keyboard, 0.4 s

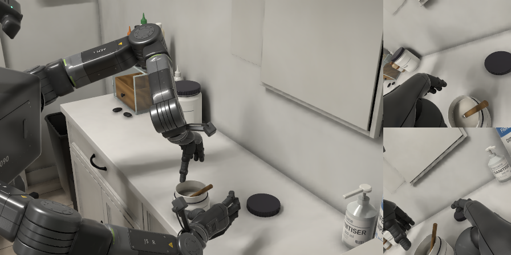R 24 693 1014, -24 20 95, 96 -10 26, 96, tips 15 -27 114, 21 121 115, 4 121 116, -13 122 112, -28 116 93. L -6 659 1126, 0 100 0, -39 0 -92, 96, tips 15 12 123, 21 -106 124, 4 -106 125, -13 -106 122, -28 -103 103. Camera 811, 0 43 90, 100 1 0

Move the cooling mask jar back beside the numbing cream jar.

R> x1 L> a2 f25 w1 e5
